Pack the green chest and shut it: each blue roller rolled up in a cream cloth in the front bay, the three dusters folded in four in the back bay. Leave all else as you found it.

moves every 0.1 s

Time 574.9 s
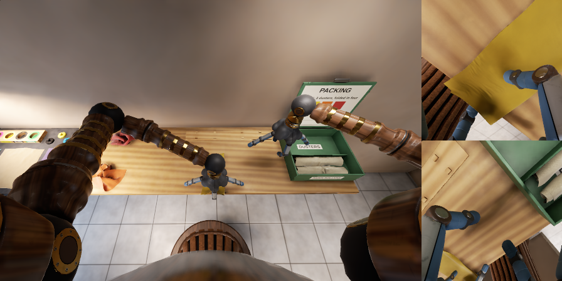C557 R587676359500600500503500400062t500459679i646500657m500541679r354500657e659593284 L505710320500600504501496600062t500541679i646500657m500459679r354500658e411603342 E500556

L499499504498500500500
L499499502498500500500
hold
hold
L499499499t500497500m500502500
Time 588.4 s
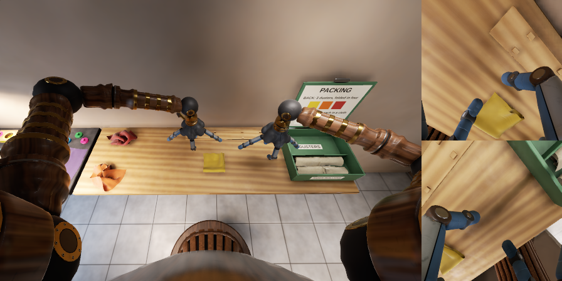C557 R575680357500600500500500400062t500459679i646500657m500541679r354500657e654598290 L476692377501600502503498600054t500536679i646500657m500463678r354500658e388578340 E500556

R480506497500501500500e488512512 L461487491
R480506497e488510513 L463488491499501500500e472492483
R479507497 L465489490499501500500
R478507497 L466489489499502500500
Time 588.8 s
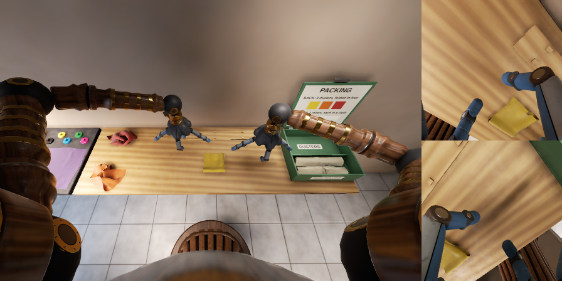C557 R566683356500600500499500400062t500459679i646500657m500541679r354500657e650602295 L460687373501600501505499600054t500536679i646500657m500463678r354500658e374573331 E500556

R477507497 L466490489
R475508497 L466490489500502501500
R473509497 L466489488500503501500
R472509498 L465489487
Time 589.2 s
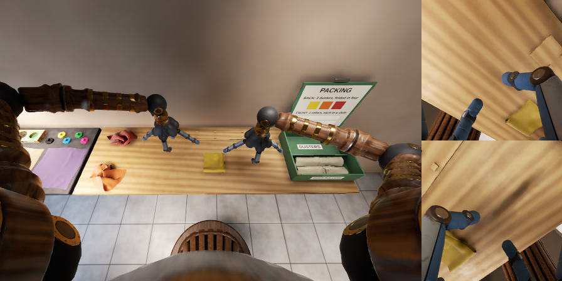C557 R557687355500600500500500400062t500459679i646500657m500541679r354500657e644606301 L447683370501600501508499600054t500536679i646500657m500463678r354500658e363566323 E500556

R472509498 L464489488499502500500
R472509498 L465490487499502500500
R472509498e478514514 L466489487500502500500
R472509498 L466489487500502500500
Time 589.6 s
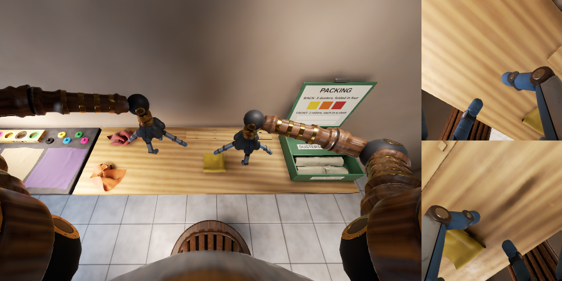C557 R543692355500600500500500400062t500459679i646500657m500541679r354500657e636612308 L430678364501600500512499599054t500536679i646500657m500463678r354500658e352560311 E500556

R472510497 L466489488500502500500
R473510498 L466490488500502501500
R474509499 L466490487499503501500
R476508498 L467490487499503500500
